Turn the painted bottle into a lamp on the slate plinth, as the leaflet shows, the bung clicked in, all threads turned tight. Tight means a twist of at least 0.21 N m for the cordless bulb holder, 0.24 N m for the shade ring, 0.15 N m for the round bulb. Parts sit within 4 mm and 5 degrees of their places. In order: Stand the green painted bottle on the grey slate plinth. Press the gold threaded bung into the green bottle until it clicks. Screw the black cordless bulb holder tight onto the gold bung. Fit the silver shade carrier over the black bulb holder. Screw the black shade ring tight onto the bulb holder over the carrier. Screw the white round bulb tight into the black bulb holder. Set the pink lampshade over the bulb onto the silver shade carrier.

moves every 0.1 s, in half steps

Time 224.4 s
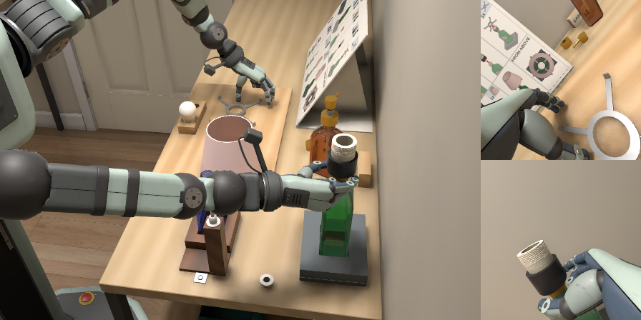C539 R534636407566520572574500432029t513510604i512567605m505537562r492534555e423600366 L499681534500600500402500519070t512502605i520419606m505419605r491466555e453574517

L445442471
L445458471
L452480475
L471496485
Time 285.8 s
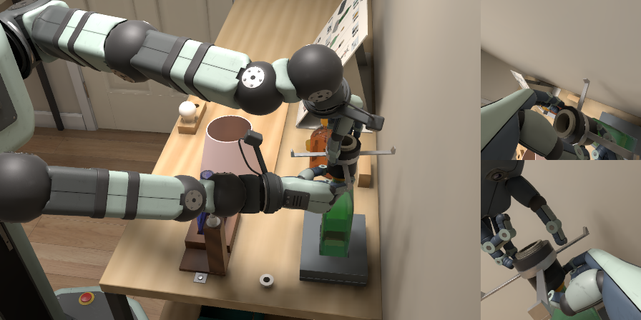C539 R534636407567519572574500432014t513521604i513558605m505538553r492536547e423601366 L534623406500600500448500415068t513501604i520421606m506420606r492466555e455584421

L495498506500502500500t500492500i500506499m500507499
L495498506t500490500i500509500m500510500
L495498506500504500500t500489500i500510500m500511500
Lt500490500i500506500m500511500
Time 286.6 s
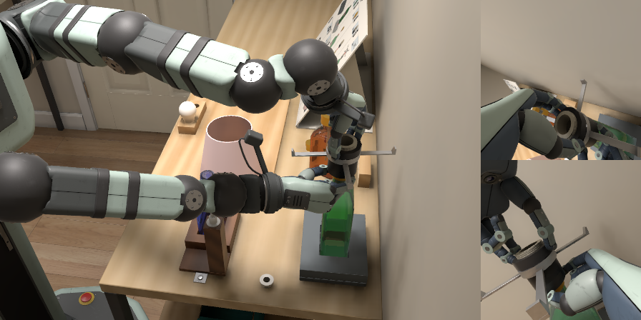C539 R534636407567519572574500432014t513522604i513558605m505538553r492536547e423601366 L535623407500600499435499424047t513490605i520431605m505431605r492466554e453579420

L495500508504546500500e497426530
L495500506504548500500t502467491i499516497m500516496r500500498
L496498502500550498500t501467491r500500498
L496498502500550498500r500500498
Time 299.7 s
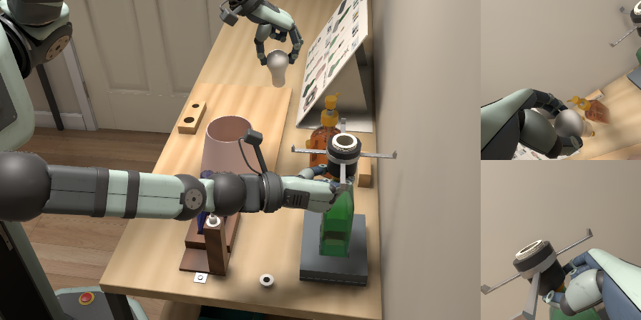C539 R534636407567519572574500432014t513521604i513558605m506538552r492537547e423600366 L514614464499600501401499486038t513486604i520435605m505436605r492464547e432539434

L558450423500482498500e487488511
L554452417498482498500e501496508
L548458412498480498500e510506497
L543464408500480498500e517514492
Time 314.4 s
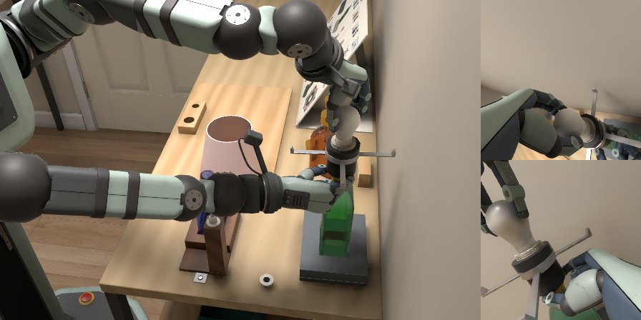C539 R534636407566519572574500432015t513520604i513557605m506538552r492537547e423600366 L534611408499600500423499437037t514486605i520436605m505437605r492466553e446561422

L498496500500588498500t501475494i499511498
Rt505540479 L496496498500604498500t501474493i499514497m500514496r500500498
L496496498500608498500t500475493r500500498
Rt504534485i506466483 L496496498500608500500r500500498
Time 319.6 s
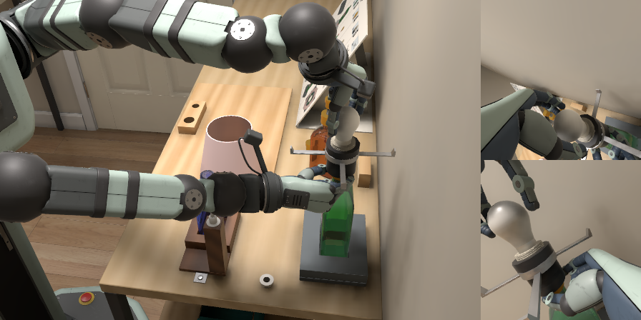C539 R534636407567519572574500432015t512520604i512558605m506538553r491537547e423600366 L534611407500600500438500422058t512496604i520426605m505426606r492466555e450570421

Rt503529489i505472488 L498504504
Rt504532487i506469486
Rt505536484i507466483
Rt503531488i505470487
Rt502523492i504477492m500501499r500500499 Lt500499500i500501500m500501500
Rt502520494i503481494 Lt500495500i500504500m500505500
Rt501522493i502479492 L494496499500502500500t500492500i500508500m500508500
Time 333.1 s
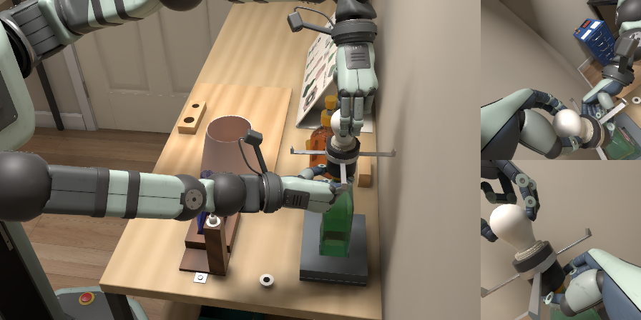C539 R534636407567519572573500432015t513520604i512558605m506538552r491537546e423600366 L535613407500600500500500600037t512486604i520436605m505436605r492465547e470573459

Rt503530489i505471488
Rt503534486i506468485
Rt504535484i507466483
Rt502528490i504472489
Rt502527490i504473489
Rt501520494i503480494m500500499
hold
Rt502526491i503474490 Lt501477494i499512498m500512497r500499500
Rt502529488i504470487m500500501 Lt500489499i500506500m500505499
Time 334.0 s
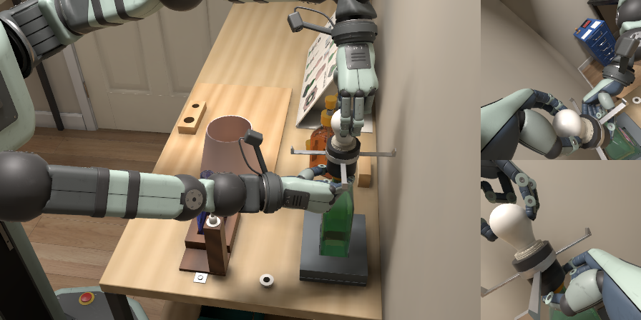C539 R534636407567520572573500432015t513520604i514558606m506538552r491537547e423600366 L535613407500600500499500600037t512486604i520436605m505436605r492464547e470573459

Rt501527490i500472488 L492496501500498500500t500499500i500499500m500499500r500501500
Rt499531487i497469485 Lt499500500r500501500
Rt503534485i503465483 L492498501500496498500m500499500
Rt505538481i505462479 L492498497500480498500t500500499i500499500m500499500
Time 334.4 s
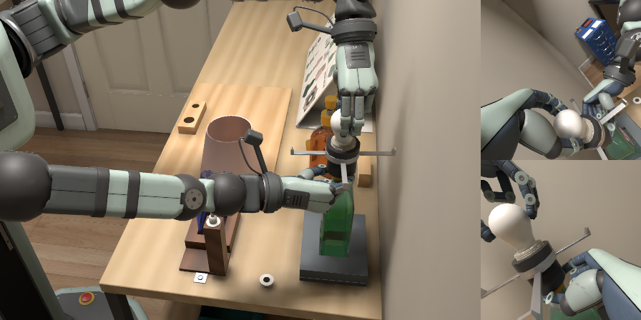C539 R534636407567520572573500432015t513521604i515558605m506538553r491537547e423600366 L535612407500600500498500600041t512488605i520434605m505435605r492465547e470572460

Rt505539480i506461478 L490498497500458500500t500501500i500498500m500498500
Rt505533485i506467484m500500499 L490498497500436502500t501505500i499494500m500495500r500500501
Rt503525491i504474490m500500498r500500499 L492498499498420500500t501508500i500491500m500492500r500501504
Rt503519494i503480493m500500499 L496498500500408500500i500493500r500501505
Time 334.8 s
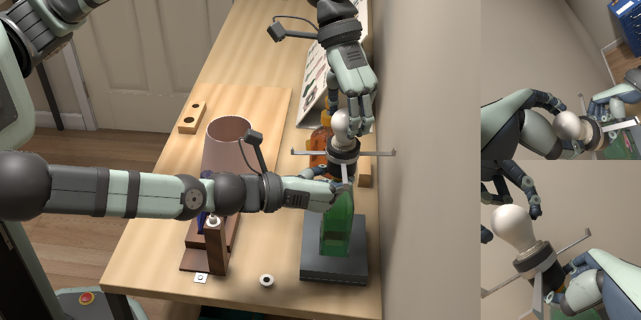C539 R534636407567519572573500432015t512521604i512558605m506538552r491537547e423600366 L534612407499600500456500590051t513493604i520428605m505429605r492465549e460553458

Rt503523492i504476491 L498500502500400500500t500503500i500497500r500501505
Rt504528490i505472489m500500501 L498500500500394500500r500500504
Rt504532487i505468486r500500501 L498500500500392500500r500500503
Rt505535484i507465483 L498500498500392500500
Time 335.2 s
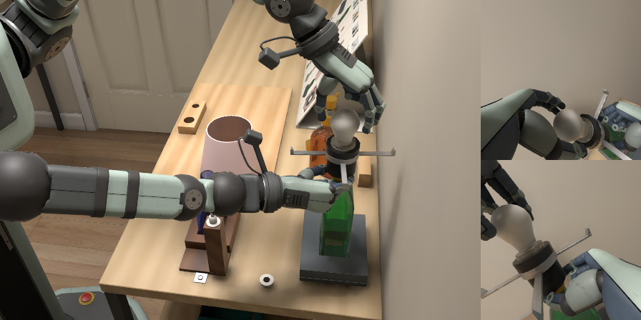C539 R534636407567519572574500432015t512521604i512558605m506538552r491537546e423600366 L534612408500600500406500534058t513496604i520425605m505426605r492466554e447542445

Rt506538481i508462479 L498500498500392500500
Rt504534485i505466484 L498500498500390500500
Rt503527490i504473489m500500499r500500499 L498502500500390502500
Rt503520494i503480493 L496502498500398502500
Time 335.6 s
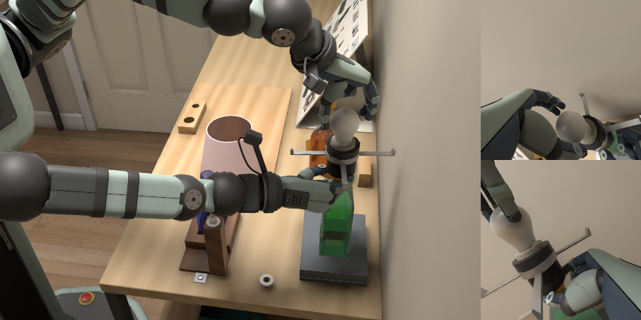C539 R534636407567519572573500432015t512521604i513558605m506538552r491537547e423600366 L535612408500600500406500465058t513496604i520425605m505426605r492466555e445552428

Ri502478493 L494504495500418502500
Rt503525491i502474490m500500501 L491504493500444500500
Rt502521494i502479493 L490502497500474500500
Rt502522493r500500501 L492498501500492500500
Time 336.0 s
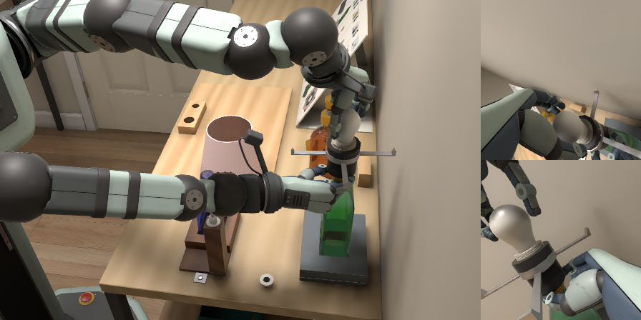C539 R534636407567519572573500432015t512520604i513558605m506538552r491537546e423600366 L535612407500600500437500422058t513496604i520425605m505426605r492466555e451571421

Rt503526491i504474490 L494498503
Rt502521494i502479493
Rt502521493 Lt500496500i500503500m500503500
Rt503526491i502474490 L494500503500502500500t500493500i500506500m500506500
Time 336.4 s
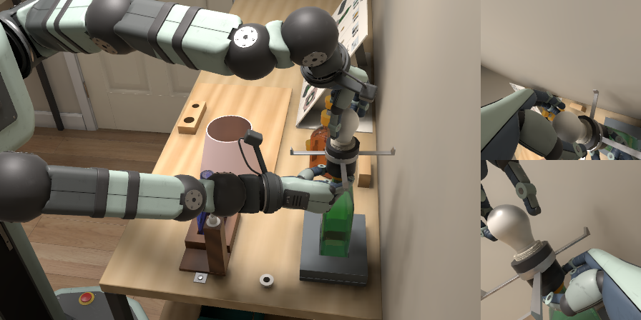C539 R534636407567519572573500432015t512520604i513558605m506538553r491537547e423600366 L535612407500600500438500422057t513495604i520426605m505426605r492466555e451572421

Rt503522493i503478493 L492500503500504500500t500490500i500509500m500509500
Rt504526491i505475490 L492498501500504500500t500489500i500510500m500510500
Rt505530488i506470487 Lt500489500i500511500m500511500
Rt504534485i503466483 L496498502500502500500t500499500i500503500m500501499
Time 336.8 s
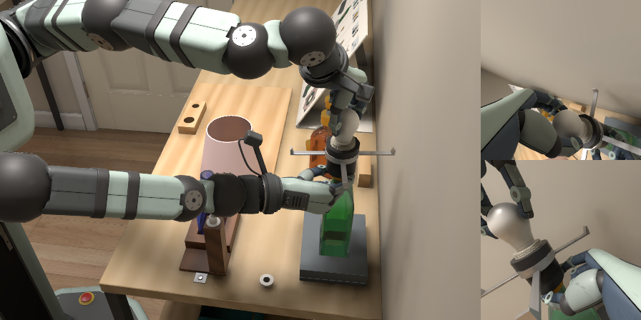C539 R534637407566520572573500432015t515520604i517558606m506538553r491537547e423600366 L535613407500600500436500423039t512487605i520436606m505435606r492466555e450571421

Rt503537482i502463480 L496498504500512500500t501489498i499504499m500505498r500500499
Rt504532486i504468485 L494498503500534500500t502478495i499508498m500509496r500500497
Rt504525491i503475490m500500499r500500499 L496498504500558498500t502474494i499510498m500511497
Rt503519494i502480493 L496496502500584498500t501476494i499511498m500511497e473400556
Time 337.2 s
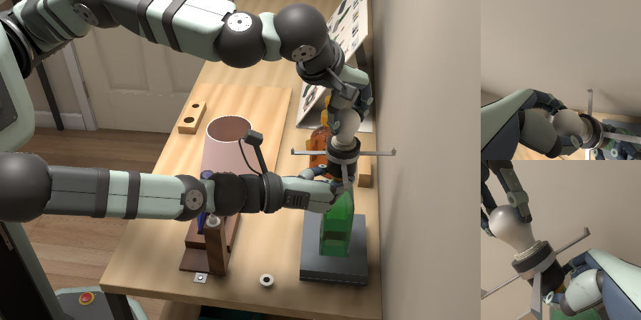C539 R534636407566519572574500432015t513521604i514558605m506538552r491537547e423600366 L535613408499600500420500440037t514485604i520436605m505436605r492466553e447560424

Rt503521494i502479493 L494496499500602498500t500474493i499514497m500514496r500500498
Rt502521493 L492496497500608500500r500500498
Rt503526491i503474490m500500501r500500501 L494496497500608500500r500500498
Rt503521493i502480493 L496496498500608500500
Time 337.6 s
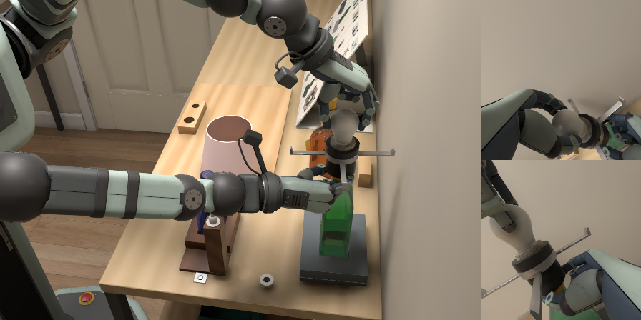C539 R534636407567520572573500432015t514520604i517558606m506538552r491537546e423600366 L534613407499600501401499512036t513485604i520437605m505436605r492466550e445544440

Rt502524492i499476491 L496496500498608500500r500500498
Rt500529489i497472488 L494498499500608500500
Rt503529489 L494496499500610498500
Rt504521493i502480493m500500499 L492496495500610498500t502474493i498512498r500499499
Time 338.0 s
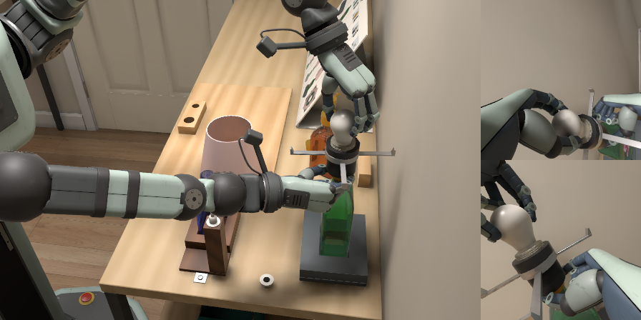C539 R534636407567519572573500432015t512520604i513558605m506538553r491537547e423600366 L534613407500600500439500579036t512485604i520437605m505436605r492466549e456548456

Rt504520494i502481494 L494496497500602500500e583616540
Rt504522493i503479493 L494494501500584500500
Rt504526491i504475491m500500501 L495494506498556500500i499513497r500499499
Rt504531488i505471488 L494494503498528498500
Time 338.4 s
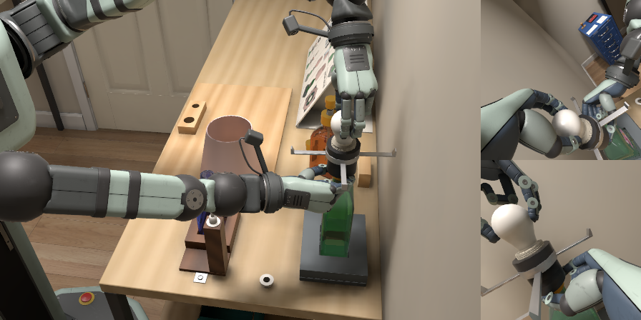C539 R534636407567519572573500432016t513520604i513558605m506538552r491537547e423600366 L534613407499600500493500600036t513485604i520437605m504436605r492465548e469570460

Ri504470487
Rt503527490i502474489
Rt503522493i502479493m500500499
Rt504526491i504475491
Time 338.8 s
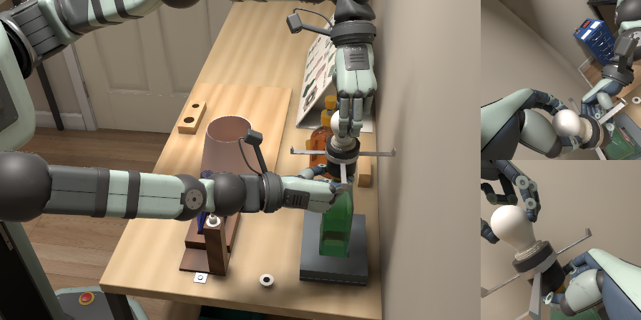C539 R534636407567519572573500432015t513520604i512558605m506538552r491537547e423600366 L534613407500600500500500600036t513485605i520437605m505436605r492464547e470572460

Rt505531488i505471488
Ri505470487
Rt503523492i502477492r500500499 L490492499
Rt503521493i503479493
Rt504526491i504475491
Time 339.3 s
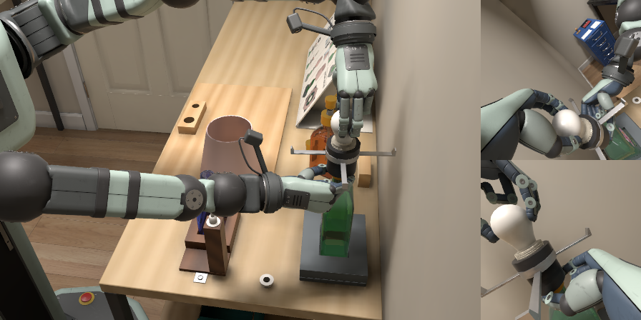C539 R534636407567519572573500432015t514520604i514558605m506538552r491537546e423600366 L534613407500600500499500600036t513485605i520437605m505436605r492464547e470572460

Rt503527490i503474490
Rt502520494i501480494 Lt501478494i498511498m501511497
Rt501524492i499476491r500500501 Lt500490498i499505499m500505499
Rt502528489i500472488m500500501 L492496501500498500500t499500500i500499500m499500500
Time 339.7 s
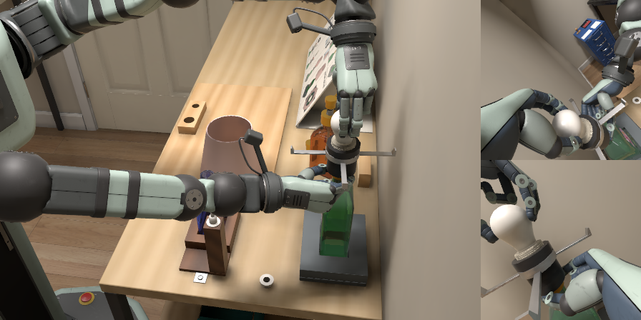C539 R534636407567519572573500432015t513520604i512558605m506538552r491537546e423600366 L534613407500600500499500600038t513487604i520436605m505436606r492464547e470572460

Rt503524492i503476492 L492494501500496500500t500501500m499500500
Rt504528489i505473489 L492494501500496500500i500499500m500499500
Rt505532486i506469486 L490498497500478500500
Rt505536484i507466483 L492502497500456500500t501501500i500498500m500498500
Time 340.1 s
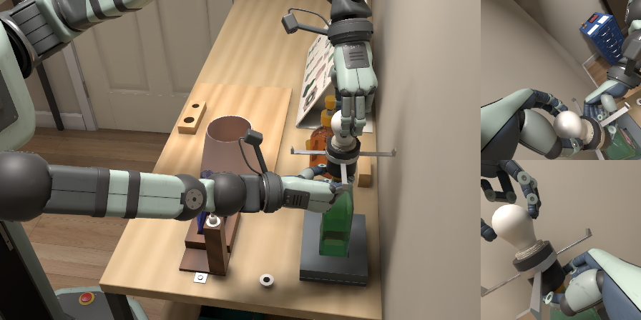C539 R534636407567519572573500432015t513521604i513558605m506538553r491537547e423600366 L534612407500600500487500599042t512489604i520435605m504434606r492464547e468568461

Rt506539480i508462479 L492500497500432500500t501505500i500495500m500494499r500501502
Rt506540479i508461478 L494500499500414502500t500509500i500492500m501490499r500501504
L496498502500404500500t500507500i500492500r500501504
L498500502500398500500m501497500r500501505
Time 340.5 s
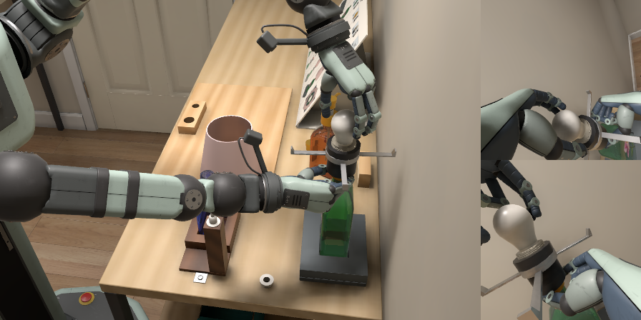C539 R534636407567519572573500432014t513521604i512558605m506538553r491537547e423600366 L534612407500600500431500572058t513496605i520426606m505425605r492465551e455548456

L500500500500394500500t500501500r500501504
L500500500500392500500r500501503
L498500498500392500500r500500502
L496500498500392500500t500499500
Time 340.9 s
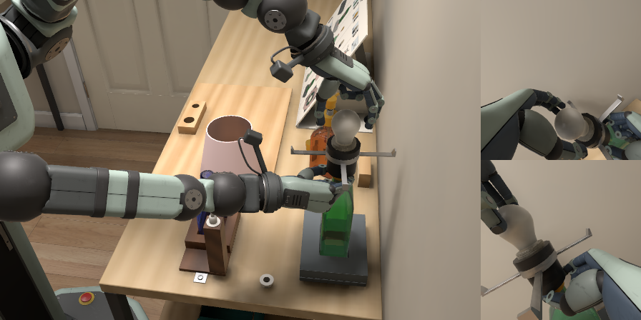C539 R534636407567519572573500432014t513521604i512558605m506538553r491537547e423600366 L534612408500600500400500502059t513497605i520425605m505425605r492466555e445543441

L498500498500390500500
L498500500500390502500
L496502496500402502500
L495504493500422502500e539624449
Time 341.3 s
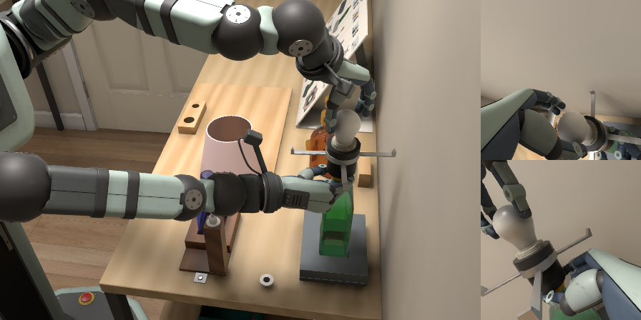C539 R534636407567519572573500432014t513521604i512558605m506538553r491537547e423600366 L535612408500600500426500433058t513496605i520425605m505425605r492466555e447560424

L491504493500450502500
L490500499500478500500
hold
L494498503500500500500
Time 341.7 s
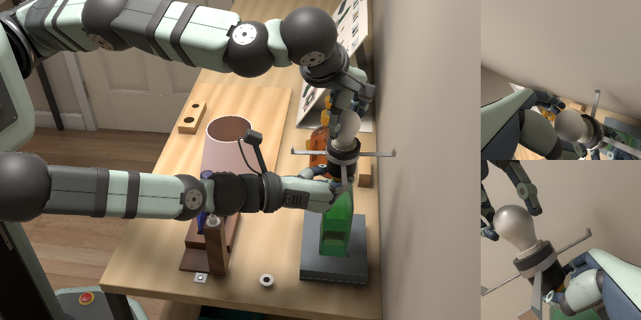C539 R534636407567520572573500432014t513521604i512558605m506538553r491537547e423600366 L535612407500600500438500422058t513496605i520425605m505425605r492466555e450571421

Rt504539479i508460477
hold
hold
Rt503534485i506465483m500500499 L496500502
Rt502526490i504472489r500500499 L498502504
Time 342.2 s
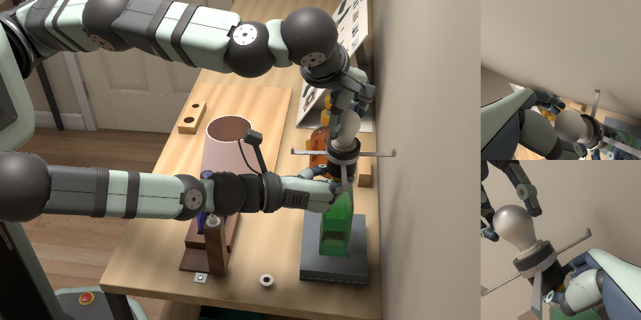C539 R534636407567519572573500432015t513521604i513558605m506538552r491537547e423600366 L535613407500600500438500422058t513496605i520425605m505425605r492466555e451571421

Rt501519494i503479493 L498502504
Rt501521493i502478492 L496500504
Rt502526491i502474490
Rt502525491i503475490
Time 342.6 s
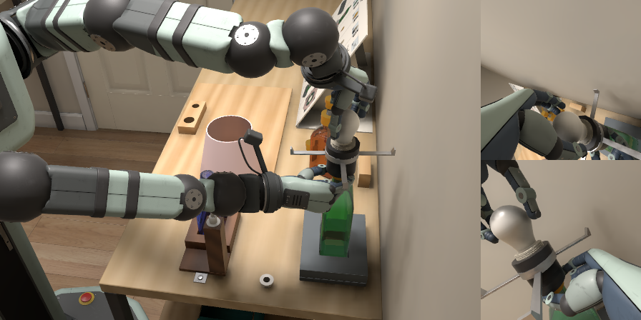C539 R534636407566520572573500432015t513520604i515558606m506538552r491537546e423600366 L535613408500600500437500422058t513496605i520425605m505425605r492466555e451571421

Rt502520494i502480493
Rt502526491i503474490r500500501 Lt500497500i500503500m500504500
Rt503525491i505475490 L492498499500502500500t500493500i500506500m500507500
Rt502522493i502478492 L492496499t500490500i500509500m500510500
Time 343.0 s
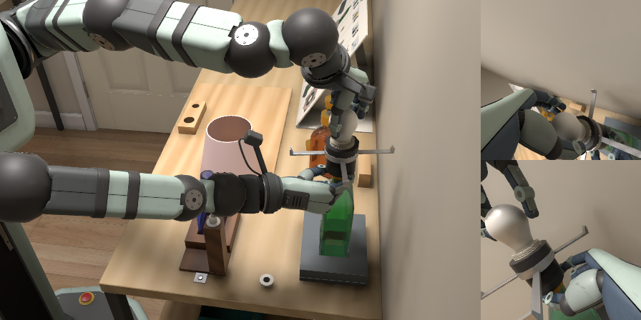C539 R534637407566520572574500432015t514520604i518557606m506538552r491537547e423600366 L535613408500600500437500422052t513493605i520428605m505429605r492466555e451571421

Rt502526491i499474490 L490494499500502500500t500489500i500511500m500510500
Rt502531488i499471487m500500501 L490496499500504500500t500489500i500511500m500511500
Rt505534485i506468484 Lt500501500i500505500m500501500
Rt507538482i508464481 L496498502500514498500t500492498i499502499m500505498r500500499
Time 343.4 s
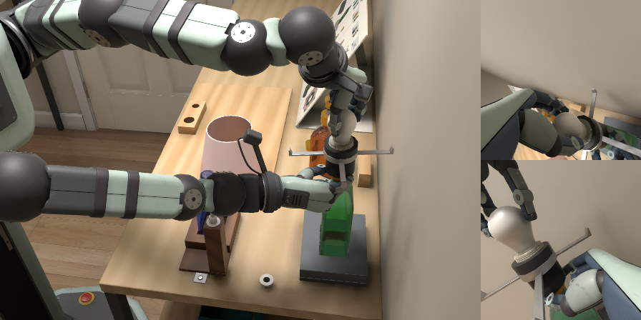C539 R534636407567519572573500432015t511520604i512557605m506538553r491537547e423600366 L534612407500600500435500424039t513488605i521438606m506435606r492466555e450569421

Rt507541479i508462478 L498500502500536498500t501481496i499505499m499509497r500500497
L496498504500564500500t500481496
L494496503502588500500i499506499
L494496499500602498500t499480496i499508498m500511497r500500498
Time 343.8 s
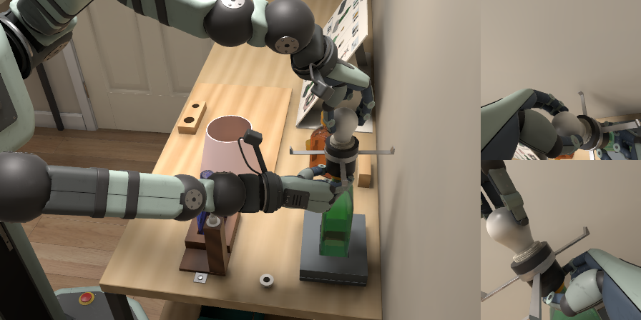C539 R534636407567519572574500432015t512520604i513557605m506538553r491537547e423600366 L534613407500600501406500466037t515486604i520438605m505435605r492466552e445553428

L494496497500606500500t499478495i499509498m500512496r500500498
Rt507538481i507464480 L496496498500606500500t499477494i499509498r500500498
Rt505531487i505470487m500500499r500500499 L498496500500608500500r500500498
Rt504524492i503477492m500500498 L496496500498608500500t498477494r500500498
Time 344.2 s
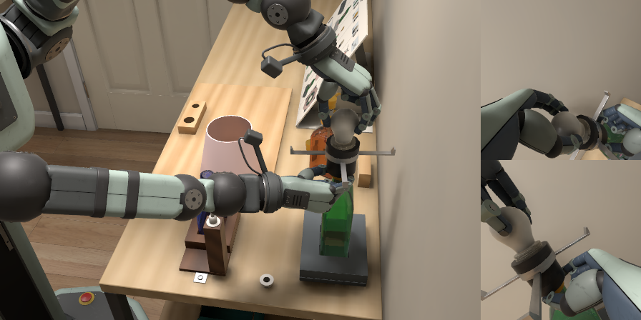C539 R534636407567519572573500432015t512520604i513557605m506538553r491537547e423600366 L534613407499600501406499533036t514485604i520438605m504435605r492466550e447543445

Rt503522493i503479493m500500499 L496494502498606500500
L496494502500596498500m501513496r500499498
Rt504526491i505474490m500500501r500500501 L498494502500578498500
Rt504530488i505470487 L496494502500552498500
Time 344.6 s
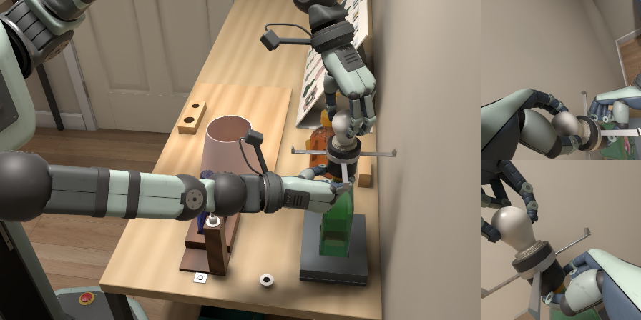C539 R534636407567520572573500432015t513520604i512558605m506538552r491537546e423600366 L534613407500600500448500586036t513485604i520438605m505435605r492465548e458550457

Rt504534485i506467484 L496494502500524500500
Rt504538482i507464481 Lr499499499
Rt504537483i506465482
Rt503529489i504471488m500500499r500500499
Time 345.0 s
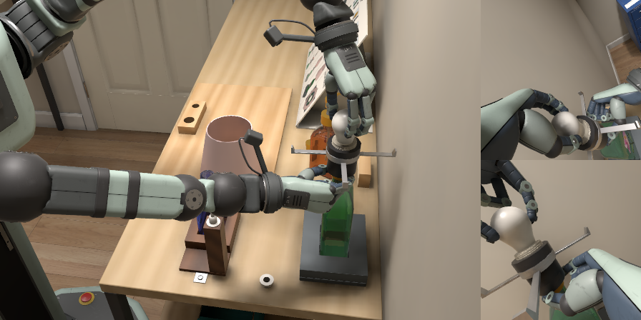C539 R534636407567519572573500432015t513520604i513557605m506538552r491537547e423600366 L534613407499600500457500590036t514485604i520438605m505435605r491464547e460553459

Rt502522493i503479493
Rt502520494i503481494
Rm500500501 L496492498
Rr500500501 L494490497
L494490497
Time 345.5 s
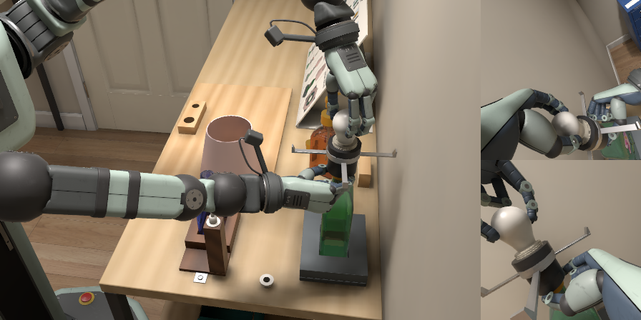C539 R534636407567520572573500432016t513520604i513558605m506538552r491537546e423600366 L534613407499600500457499590036t514485604i520438605m505435605r491464547e460553459

Rt502524492i503477491
Rt502529489i504472488
Rt503534486i505468485 Lt498481495i499508498m500511497
Rt504538482i507464481 Lt499492499i500503500m500505499
Rt505541479i507461478 L494492499500498498500t500501500i500499500m500499500
hold
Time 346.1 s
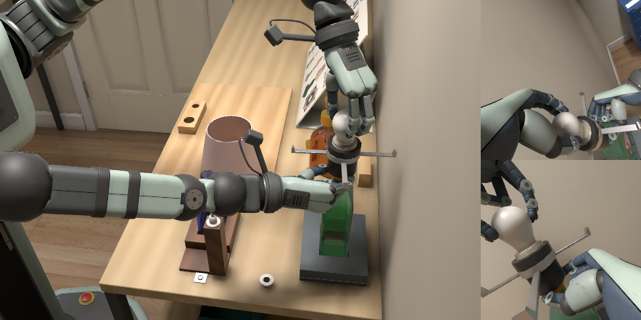C539 R534636407567520572573500432015t513520604i513557605m506538552r491537547e423600366 L534613407500600500457500590039t514487605i520437605m505434605r491464547e460553459

Rt503536483i506465482 L494496499500496500500i500499500
Rt502529489i505471488m500500499r500500499 L496502500500478502500t500501500m500499500
Rt501521493i503479493 L498502500500456500500t500502500i500497500m500497500
Rt501519494i503480494 L496500500500430500500t500507500i500494500m500494500r500501502
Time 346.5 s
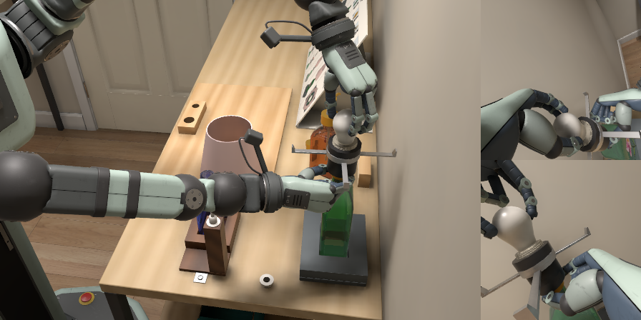C539 R534636407566520572573500432015t513520604i512558605m506538552r491537546e423600366 L534612407500600500442500582041t514488604i520436605m505433605r491464547e456549457

Rt501520493i503480493 L496500500500406500500t500508500i500491500m500491500r500501504
Rt501520494m500500501 L498500502500396500500t499507500i500492500r501502505
Rr500500501 L500500502500394500500m500497500r501501505
L500498500500392500500r500501504
